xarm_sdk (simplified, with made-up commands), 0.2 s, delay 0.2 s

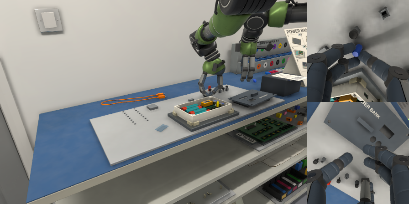R 395 -97 105, 0 0 -100, -76 64 0, 16, tips 0 -17 145, 12 16 147, -12 16 146. L 475 21 35, 2 20 -98, -63 -76 -17, 0, tips 0 9 145, 12 -12 147, -12 -3 144. Base. Camera -104 566 308, 84 -41 -36, -46 -89 -7
right.set_servo_cartesian([395.1, -97.1, 104.6, 179.8, 0.2, -130.1])
right.set_gripper_position(110)
right.move_thumb(0.0, -17.1, 145.3)
right.move_index(11.5, 16.2, 146.8)
right.move_middle(-11.5, 16.4, 146.3)
left.set_servo_cartesian([474.8, 21.0, 34.7, -170.4, 6.4, -38.9])
left.set_gripper_position(0)
left.move_thumb(0.0, 9.1, 144.7)
left.move_index(11.5, -12.2, 147.2)
left.move_middle(-11.5, -2.8, 144.1)
base.move(0.0, 0.0, 0.0)

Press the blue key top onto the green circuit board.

right.set_gripper_position(109)
right.move_thumb(0.0, -17.2, 145.2)
right.move_index(11.5, 16.3, 146.8)
right.move_middle(-11.5, 16.6, 146.3)
left.set_servo_cartesian([474.6, 21.6, 59.2, -170.4, 6.4, -38.9])
left.move_thumb(0.0, 3.2, 141.7)
left.move_index(11.5, -2.9, 143.9)
left.move_middle(-11.5, -3.0, 144.4)
base.move(0.1, 0.1, 0.0)
